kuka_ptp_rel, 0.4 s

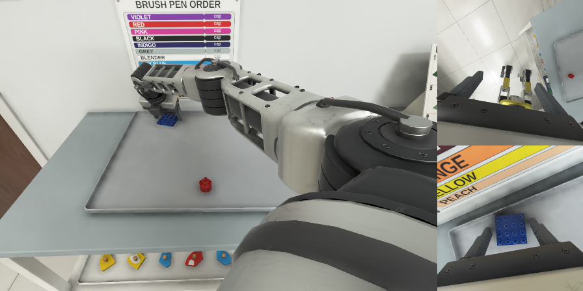R joints 80 33 -94 30 -111 65 67, 632 -484 24, 21 -40 -89, -88 -47 0, 81. L joints 152 31 -121 93 -40 97 -130, 375 153 386, 0 0 -100, 0 -100 0, 110. Torso joints 344. Base. Head -53 41. Camera 91 -68 446, 46 -61 -65, -80 -60 0

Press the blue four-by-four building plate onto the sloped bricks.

R: PTP_REL {A1 -0.22, A2 -0.28, A3 0.04, A4 -0.59, A5 0.09, A6 -0.27, A7 -0.23}
R: GRIP(50.7)
